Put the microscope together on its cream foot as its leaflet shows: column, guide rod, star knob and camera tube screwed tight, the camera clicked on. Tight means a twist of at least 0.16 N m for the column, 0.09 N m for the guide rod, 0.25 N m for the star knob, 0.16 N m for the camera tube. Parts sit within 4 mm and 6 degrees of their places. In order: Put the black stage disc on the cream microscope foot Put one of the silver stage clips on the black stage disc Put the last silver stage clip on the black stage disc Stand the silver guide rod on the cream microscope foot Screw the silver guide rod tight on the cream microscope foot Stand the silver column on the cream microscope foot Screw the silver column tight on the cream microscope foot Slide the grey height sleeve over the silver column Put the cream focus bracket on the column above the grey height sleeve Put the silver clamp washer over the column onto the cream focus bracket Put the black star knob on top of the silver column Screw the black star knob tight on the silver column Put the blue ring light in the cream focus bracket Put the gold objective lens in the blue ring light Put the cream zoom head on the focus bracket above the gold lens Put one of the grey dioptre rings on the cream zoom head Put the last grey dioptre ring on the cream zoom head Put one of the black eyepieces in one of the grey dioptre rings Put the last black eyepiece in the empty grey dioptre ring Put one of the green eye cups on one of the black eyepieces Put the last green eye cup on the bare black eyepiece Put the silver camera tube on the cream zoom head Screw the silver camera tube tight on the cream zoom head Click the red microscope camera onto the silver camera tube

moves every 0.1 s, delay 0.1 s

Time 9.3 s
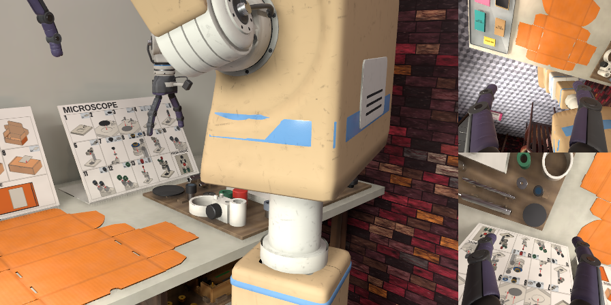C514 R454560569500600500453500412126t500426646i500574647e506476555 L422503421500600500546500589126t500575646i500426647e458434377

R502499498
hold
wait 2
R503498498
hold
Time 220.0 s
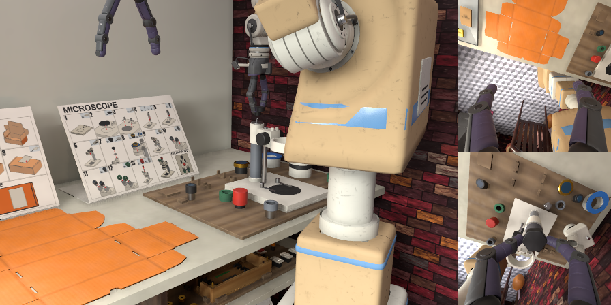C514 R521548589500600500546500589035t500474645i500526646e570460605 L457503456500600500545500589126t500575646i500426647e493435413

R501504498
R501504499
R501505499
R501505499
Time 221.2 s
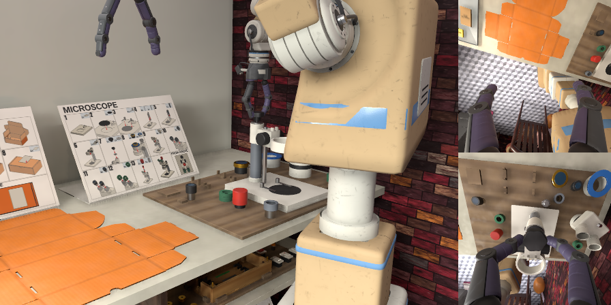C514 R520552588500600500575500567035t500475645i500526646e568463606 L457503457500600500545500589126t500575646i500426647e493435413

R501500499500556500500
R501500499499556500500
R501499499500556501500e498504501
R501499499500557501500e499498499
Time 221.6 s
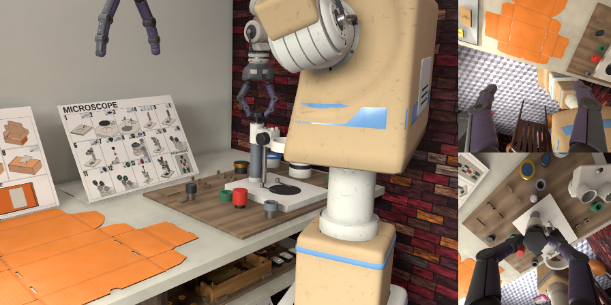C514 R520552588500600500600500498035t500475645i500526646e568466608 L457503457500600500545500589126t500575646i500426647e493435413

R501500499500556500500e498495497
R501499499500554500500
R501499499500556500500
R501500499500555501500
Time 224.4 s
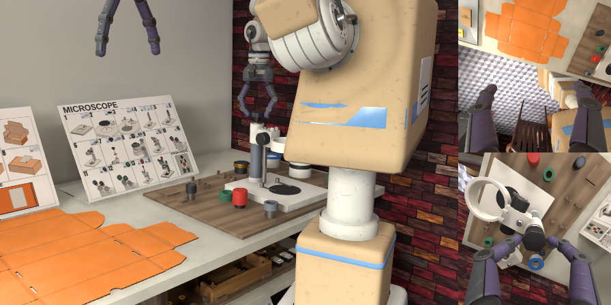C514 R520552588500600501403500525045t500469646i500530646e568466608 L457503457500600500545500589126t500575646i500426647e493435413

R501499499500449500500e499496497
R501499500500445500500
R501498499500444500500
R501498499500444500500
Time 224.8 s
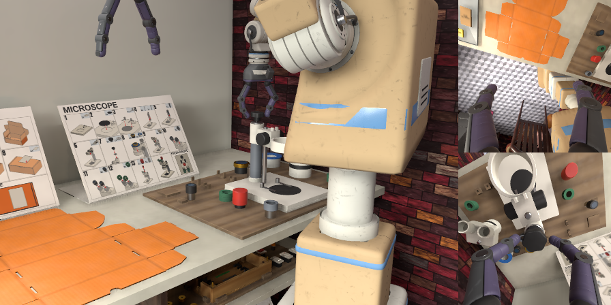C514 R520552588500600500410500456048t500467646i500532646e568465607 L457503456500600500545500589126t500575646i500426647e493435413

R501498499500444500500e498494496
R501499499501444500500
R501499499501445500500
R501499499501444500500
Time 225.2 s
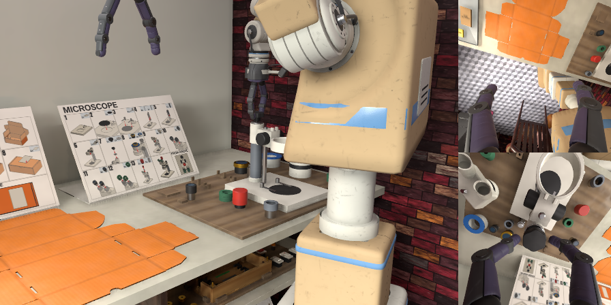C514 R520552588499600500467500405048t500467646i500532646e568463606 L457503457500600500545500589126t500575646i500426647e493435413

R501498499500444499500e498494496
R501498499500445499500
R501499499500445500500e498501500
R501499499500445500500
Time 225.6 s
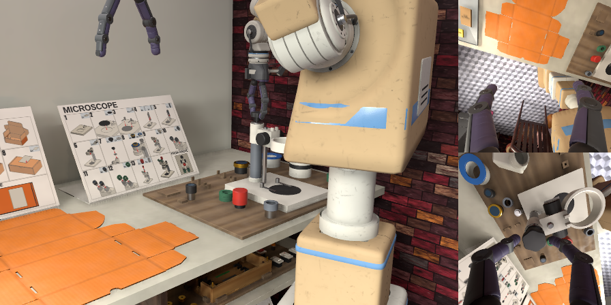C514 R520552588500600500544500410048t500467646i500532646e568461605 L457503457500600500545500589126t500575646i500426647e493435413

R501499500500444500500
R501499500501444500500
R501498499501444500500
R501498499500444500500e499503501
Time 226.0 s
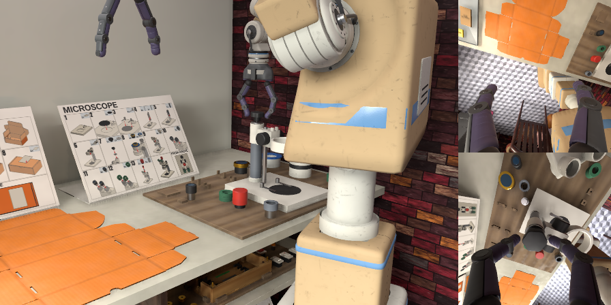C514 R520552588500600500595500468048t500467646i500532646e568461605 L457503457500600500545500589126t500575646i500426647e492435413

R501499499500445500500
R501499499500445500500
R501499499500445500500
R501498499500445500500e499501500
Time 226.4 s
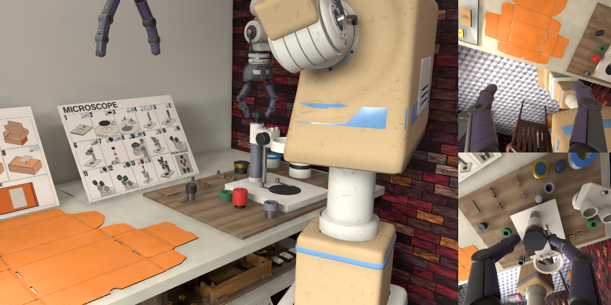C514 R520552588500600500590500543048t500467646i500532646e568462605 L457503457500600500545500589126t500575646i500426647e493435413

R501498499500444500500
R501499500500444500500
R501499500500444500500
R501499499500445500500
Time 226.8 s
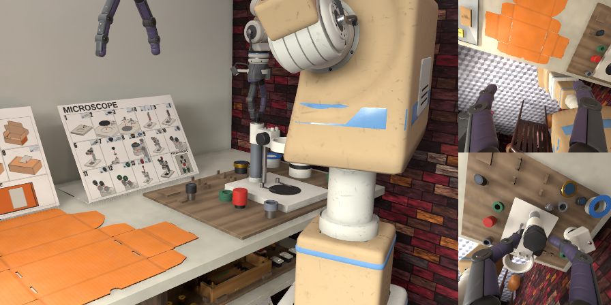C514 R520552588500600500532500595048t500467646i500532646e568461605 L457503456500600500545500589126t500575646i500426647e493435413

R501499499500446500500
R501498499500452500500
R501498499500461500500
R501499499500475500500
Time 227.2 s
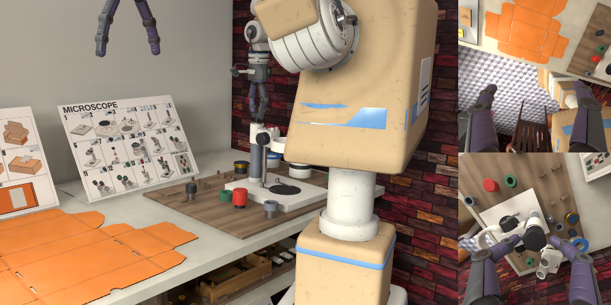C514 R520552588500600500463500593048t500467646i500532646e568460605 L457503457500600500545500589126t500575646i500426647e493435413

hold
hold
hold
R501498499500502500500t500504500i500495500
R501498499500504500500
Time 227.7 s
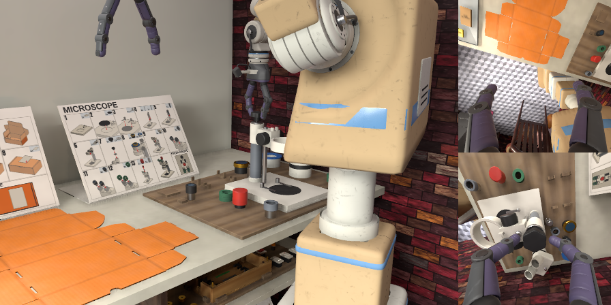C514 R520552588500600500450500586048t500467646i500532646e568460604 L457503457500600500545500589126t500575646i500426647e493435413

R501499499500509500500t500504500i500495500
R501499499500514500500t500504500i500495500
R501499499500524500500t500504500i500495500e498500499
R501499499500534500500t500500501i500499500
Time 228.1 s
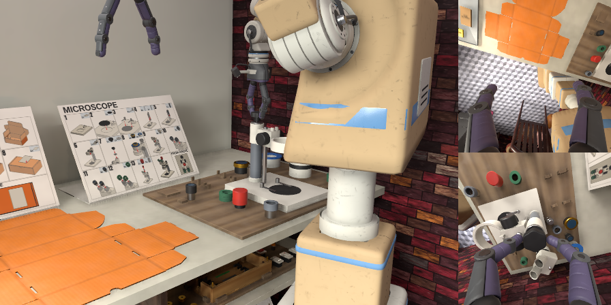C514 R520552588500600500460500592039t500472646i500528647e568460605 L457503457500600500545500589126t500575646i500426647e493435413

R501499499501545500500t500508498i500486496
R502499499500551500500t500518494i500473490
R502499499500554501500t500523491i500465485
R502498499500556501500e499503502
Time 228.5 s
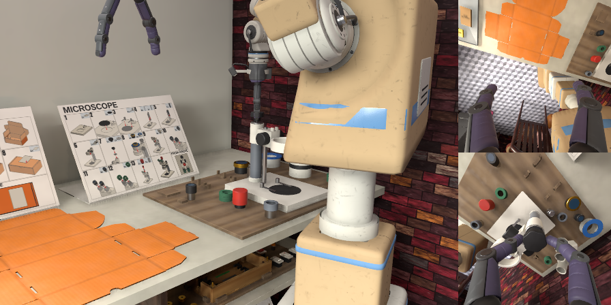C514 R520552588500600500517500599036t500474646i500526646e568462605 L457503457500600500545500589126t500575646i500426647e493435413

R501498499500555500500t500523491i500465484
R501498499500556500500i500465485
R501498498500556500500
R501498498500556500500
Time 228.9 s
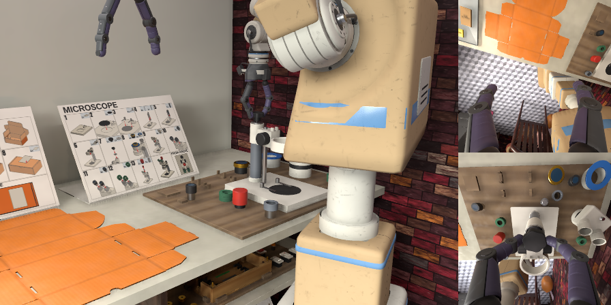C514 R520552589500600500582500558035t500474645i500526646e568463606 L457503457500600500545500589126t500575646i500426647e492435412

R501498498500556500500e498503500
R501498498500556501500
R501498498500556501500
R501498498500556500500
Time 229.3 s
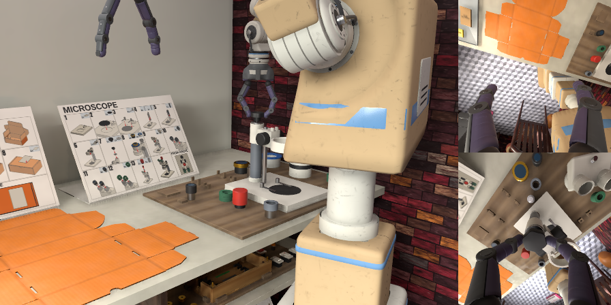C514 R521552589500600500599500483034t500474645i500525646e568465607 L457503457500600500545500589126t500575646i500426647e493435413

R500498498500555500500e497496497
R500498498500556500500
R500498498500556501500e498497498
R500498499500556501500
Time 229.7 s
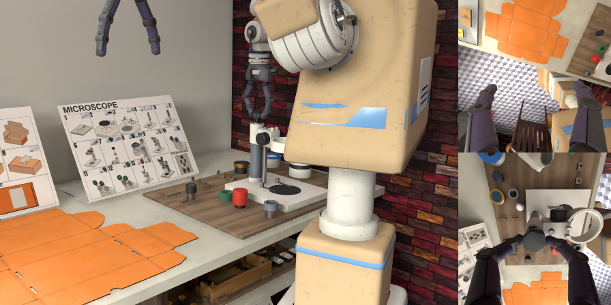C514 R521552588500600500558500418034t500474645i500525646e568465607 L457503457500600500545500589126t500575646i500426647e493435413

R500498499500556500500
R500498499500556500500e498498498
R500498499500556500500
R500498499500555501500e499499499
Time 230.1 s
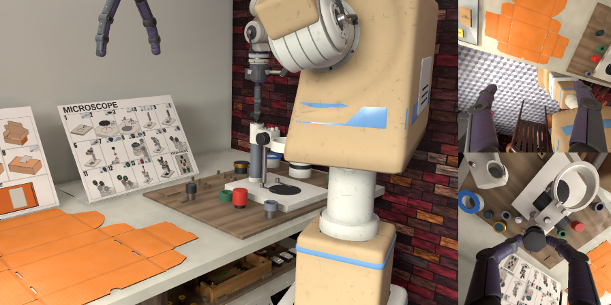C514 R521552588500600500483500401034t500474645i500525646e568465607 L457503457500600500545500589126t500575646i500426647e492435413

R500498499500556501500
R500498499500556501500
R500498499500556500500e499497498
R500498500500557500500
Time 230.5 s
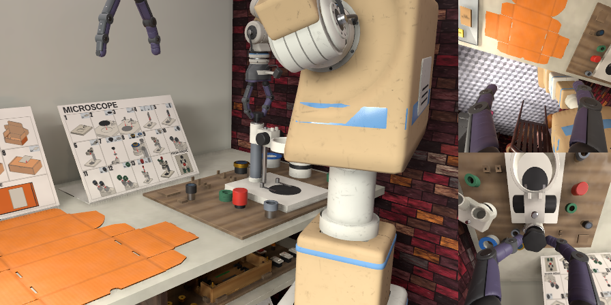C514 R521552588500600500419500442034t500474645i500525646e568466608 L457503457500600500545500589126t500575646i500426647e492435413

R501497500500556500500e499497498
R501498500500554501500
R501498500500550501500
R501498500500541500500
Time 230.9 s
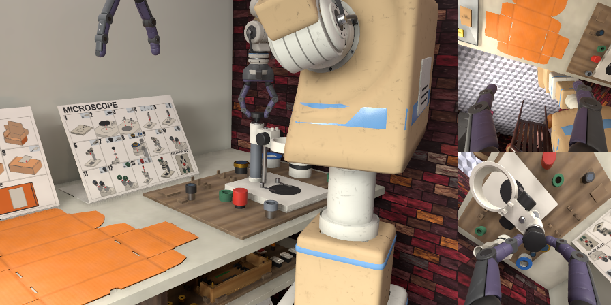C514 R520552588500600500401500517034t500474645i500525646e568465607 L457503456500600500545500589126t500575646i500426647e493435413

R501498499500525500500
hold
hold
hold
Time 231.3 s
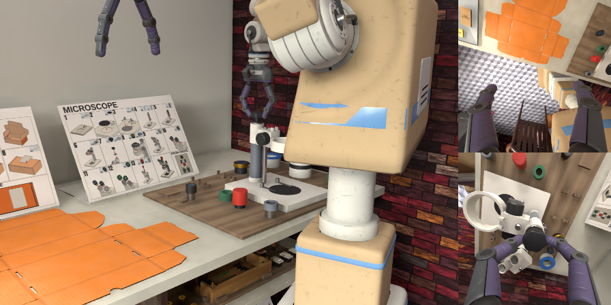C514 R520552588500600500415500553034t500474645i500525646e568467608 L457503457500600500545500589126t500575646i500426647e493435413

hold
hold
R502497500
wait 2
R501497500500499500500t500518494i500473490
R501497500500496500500t500506499i500490498
R502497499500489500500t500499500i500501500
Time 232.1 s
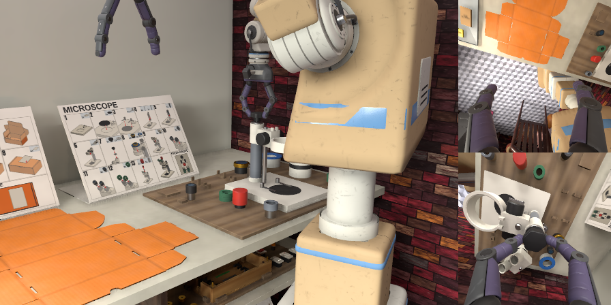C514 R520552588500600500414500552035t500474645i500525646e568467608 L457503456500600500545500589126t500575646i500426647e493435413

R502497499500482500500t500497500i500503500
R501498500500473500500t500495499i500504499e498496497
R501499500501465500500t500494500i500505500
R501499499501455500500t500497500i500504500
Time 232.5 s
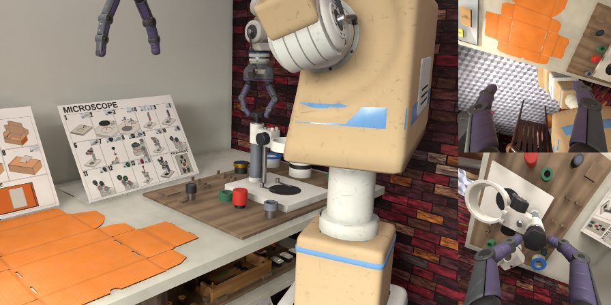C514 R521552588500600500405500531042t500471646i500529647e568466608 L457503457500600500545500589126t500575646i500426647e493435413

R501499498500448500500i500502500
R501499499500446499500e497495496
R501499500500444500500
R500498499500444500500
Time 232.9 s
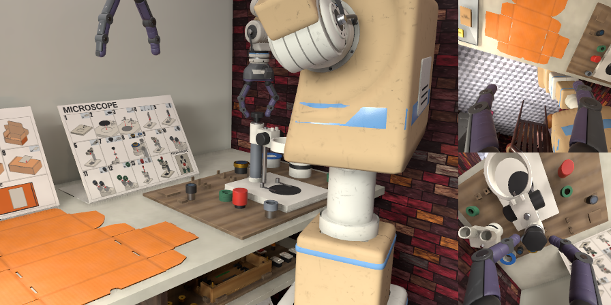C514 R521552588500600500407500464048t500467646i500532647e568465607 L457503457500600500545500589126t500575646i500426647e493435413

R501498499500444500500e498495496
R501498499501445500500
R501499499501445500500
R501499499500444500500
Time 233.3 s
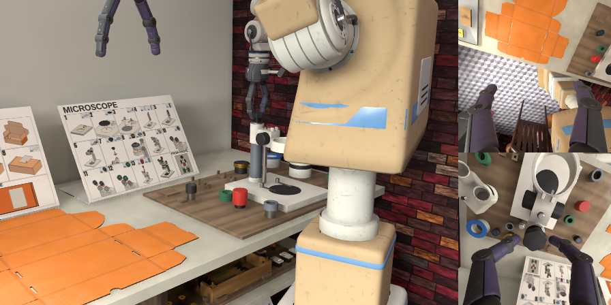C514 R521552588500600500460500409048t500467646i500532647e568462606 L457503457500600500545500589126t500575646i500426647e493435413

R501499499500444500500
R501498499500445500500
R501498499501445500500
R501498499501444500500
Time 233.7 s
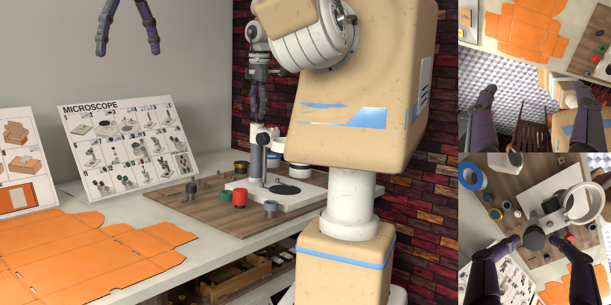C514 R521552588500600500535500406048t500467646i500532647e569462606 L457503457500600500545500589126t500575646i500426647e493435413

R501499499501444500500
R501499499500444500500e498502500
R501499500500444500500
R501499500500445500500
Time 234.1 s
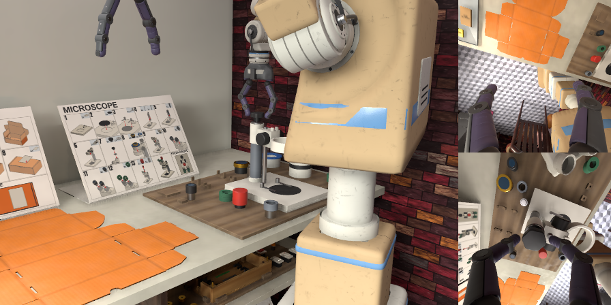C514 R521552588500600500591500459048t500467646i500532647e568461605 L457503456500600500545500589126t500575646i500426647e493435413

R501498499501444500500
R501498499501445500500
R501499499500445500500e497504501
R501499499500444500500
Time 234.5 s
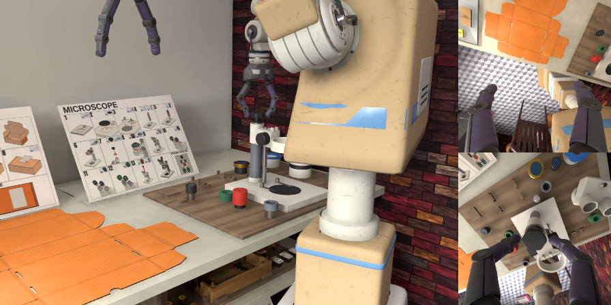C514 R521552588500600500594500535048t500467646i500532647e569460605 L457503457500600500545500589126t500575646i500426647e493435413

R501499499500445500500
R501498500501444500500
R501498499500445500500e497502500
R501499499500444500500
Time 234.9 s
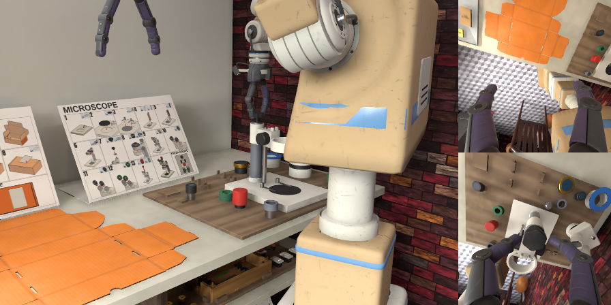C514 R521552588500600500542500591048t500467646i500532647e568461605 L457503457500600500545500589126t500575646i500426647e493435413

R501499499500445500500
R501499500501451500500
R501498499500459500500
R501499499500475500500
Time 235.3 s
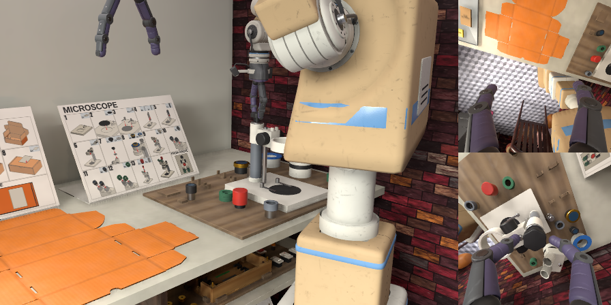C514 R521552588500600500469500595048t500467646i500532647e568461605 L457503457500600500545500589126t500575646i500426647e492435413

hold
hold
hold
hold
R501498499500502500500t500504500i500495500
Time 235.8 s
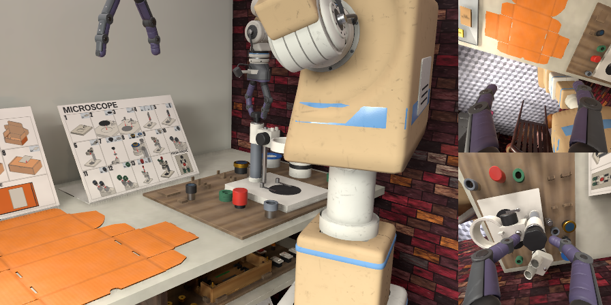C514 R521552588500600500449500586048t500467646i500532647e569460605 L457503457500600500545500589126t500575646i500426647e492435413

R501498499500505500500
R501498499500509500500t500504500i500495500
R501499499500514500500t500504500i500495500
R501499499500524500500t500504500i500495500
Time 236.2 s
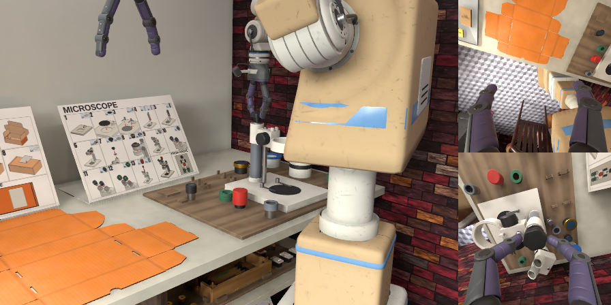C514 R521552588500600500457500590040t500472646i500528647e569461605 L457503457500600500545500589126t500575646i500426647e492435413

R501499499500534500500t500499500i500499500
R501499499500544500500t500508498i500486496
R501499499500551500500t500517494i500474490
R501499499500555500500t500524491i500465484
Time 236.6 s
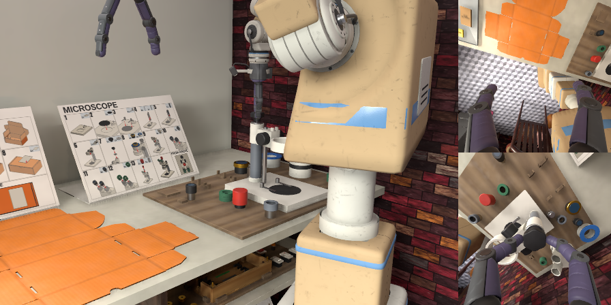C514 R521552588500600500507500600036t500473646i500526647e568462606 L457503457500600500545500589126t500575646i500426647e492435413

R501498499500556500500i500466485
R501498499500557501500t500524491i500466485e499503501
R501498499500556501500
R501498499500556500500
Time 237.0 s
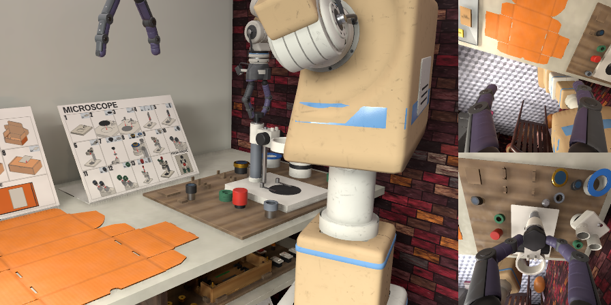C514 R521552588500600500576500565034t500474645i500525646e568464607 L457503457500600500545500589126t500575646i500426647e492435413

R501498499500555500500
R501498499500555500500e498501499
R501498499500556500500e498495496
R501498499500557500500
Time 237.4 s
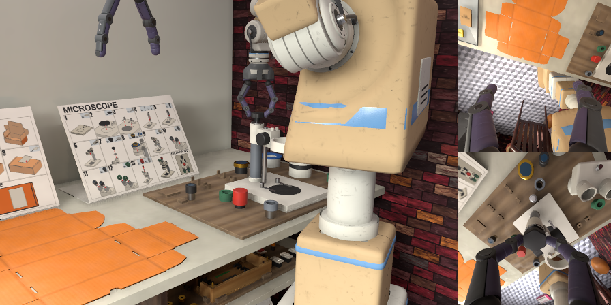C514 R520552588500600500600500493034t500474645i500525646e568466608 L457503457500600500545500589126t500575646i500426647e493435413

R501498499500556500500
R501498499500557500500e498503501
R501498499500556500500e498499499
R501498499500555500500e499495497
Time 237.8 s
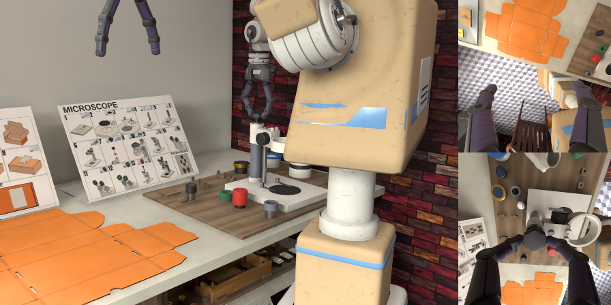C514 R520552588500600500566500425034t500474645i500525646e568466608 L457503457500600500545500589126t500575646i500426647e493435413

R501498499500556500500
R501498499500555500500
R501498499500556501500e499503501
R501498499500556501500
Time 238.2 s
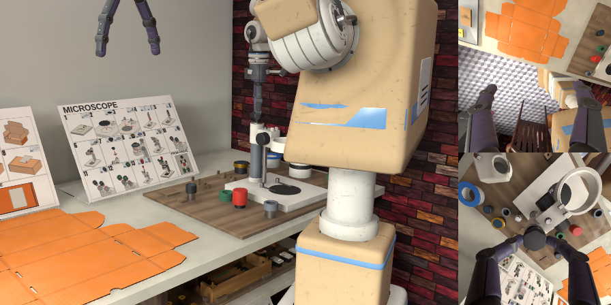C514 R520552588500600500493500400034t500474645i500525646e568466607 L457503457500600500545500589126t500575646i500426647e493435413

R501498499500556500500e498495497
R501498499500555500500
R501498499500557500500
R501498499500557501500e499503501
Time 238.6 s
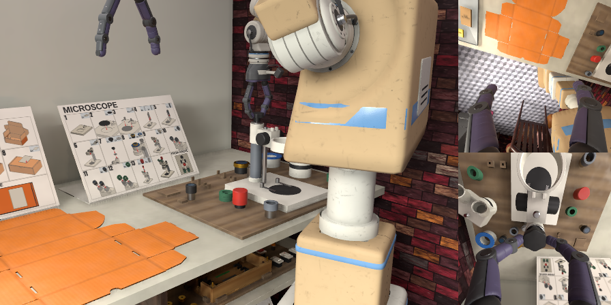C514 R520552588500600501425500434034t500474645i500525646e568465607 L457503457500600500545500589126t500575646i500426647e493435413

R501498499500557501500
R501498499500555501500e499495497
R501498499499555500500
R501497499499550500500
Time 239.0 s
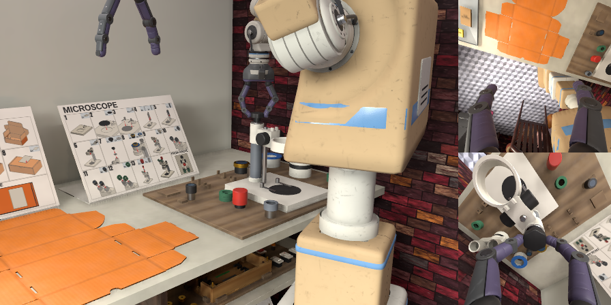C514 R521552588500600501400500506034t500474645i500525646e568465607 L457503457500600500545500589126t500575646i500426647e493435413

R501497499500542500500
R501498499500525501500e499499499
hold
hold
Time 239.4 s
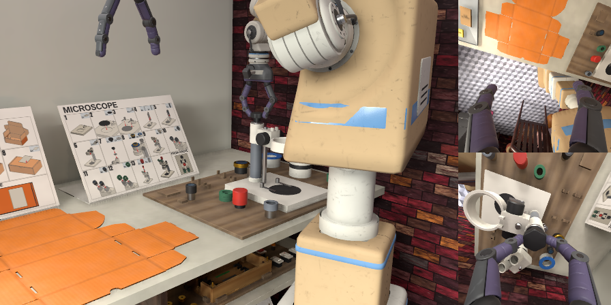C514 R521552588500600500415500553034t500474645i500525646e568466608 L457503457500600500545500589126t500575646i500426647e493435413

R501497499500500500500
Rt500518494i500473490
R501498499501498500500t500506499i500491498
R501498499501495500500t500499500i500501500
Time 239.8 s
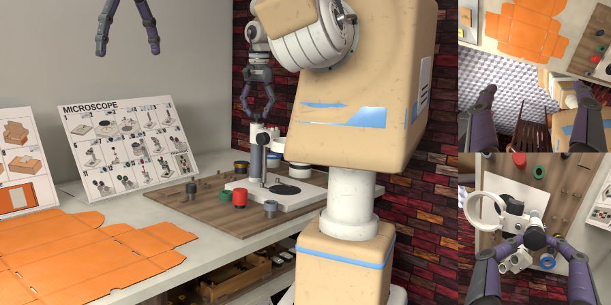C514 R521552588500600500415500553035t500474645i500526646e568465608 L457503457500600500545500589126t500575646i500426647e492435413

R501498499500489500500t500497500i500503500
R501498499500483500500t500495500i500504500
R501498499500473500500t500495500i500505500
R501499499500465500500
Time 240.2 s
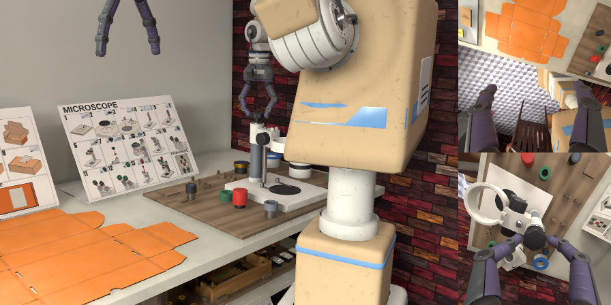C514 R521552588500600500407500536043t500470646i500529647e568465607 L457503457500600500545500589126t500575646i500426647e492435413

R501499499500455500500
R501499499500449500500i500501500e498495496
R501498499500446500500
R501498499501445500500
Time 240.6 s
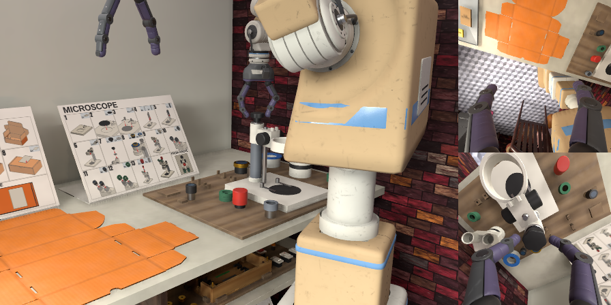C514 R521552588500600500404500473048t500467646i500532647e568464607 L457503457500600500545500589126t500575646i500426647e492435413

R501499499501445500500
R501499500501444499500e497495496
R501498500500445499500
R501498499500444500500
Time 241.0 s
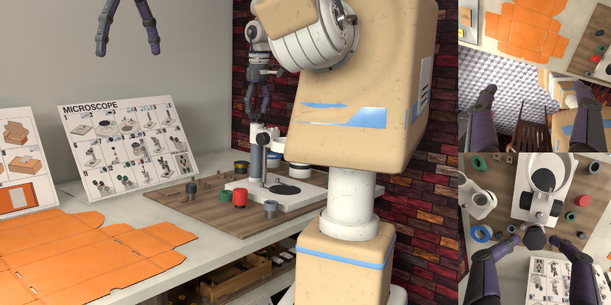C514 R521552589500600501451500413048t500467646i500532647e568462606 L457503457500600500545500589126t500575646i500426647e493435413

R501499499500445500500
R501499499500445500500
R501499499500443500500
R501498499501443500500
